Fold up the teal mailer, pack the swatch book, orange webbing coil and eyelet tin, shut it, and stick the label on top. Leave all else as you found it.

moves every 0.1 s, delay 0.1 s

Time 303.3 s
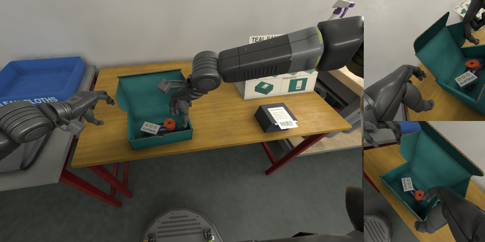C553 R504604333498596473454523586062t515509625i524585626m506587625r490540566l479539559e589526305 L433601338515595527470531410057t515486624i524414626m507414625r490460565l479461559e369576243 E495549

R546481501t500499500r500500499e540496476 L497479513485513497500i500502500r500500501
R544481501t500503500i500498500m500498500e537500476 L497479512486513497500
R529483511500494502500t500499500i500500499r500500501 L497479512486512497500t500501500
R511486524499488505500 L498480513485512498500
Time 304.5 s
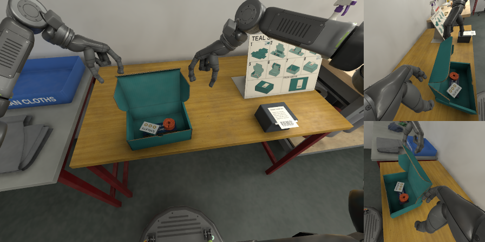C553 R518584365489594468414507550059t515510625i524584625m506584625r490540567l479539559e593540306 L442586362524594475437495422060t515490624i524415626m507416626r490460566l479461560e394569288 E495549

R475481529500491504500r500500499e448502521 L512529499
R468484523500496502500e446498517 L514526495
R468495516 L511513496
R474512509 L505504497
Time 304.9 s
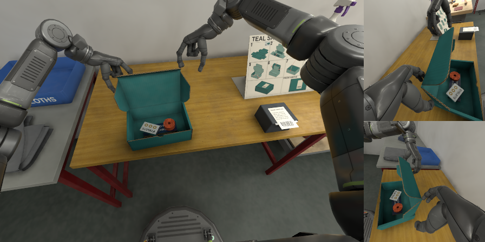C553 R505581374489594467411505544059t515510625i524584625m506584625r490540566l479539559e573540313 L448595361524594475437495422060t515490624i524415626m507416626r490460566l479461560e395574287 E495549

R482525503
R488530498
R490528493
R490521490
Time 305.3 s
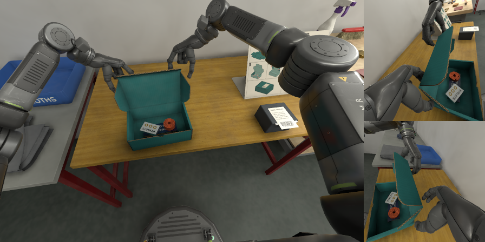C553 R500592374489594467411505545059t515510625i524584625m506584625r490540566l479539559e568547315 L448595361524594475438495422060t515491624i524415626m507416626r490460566l479461560e395575286 E495549

R492512484501500500500 L505499492501500500500
R496506479502501500500e520496496 L510501484502499501500
R499504475505501501500 L512503479505499501500
R501505474508502502500 L512505478507499501500
